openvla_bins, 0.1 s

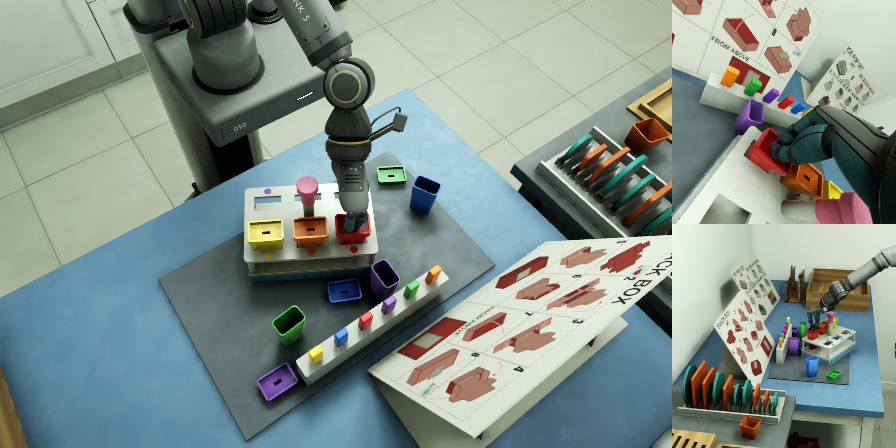R 29 -4 749, -2 50 87, 1 87 -50, 0, tips 12 36 105, 18 43 106, 3 42 105. Base. Camera 785, 2 -50 -87

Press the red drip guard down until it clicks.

128 129 130 128 128 128 0 128 126 129 128 129 128 128 129 128 128 128 128
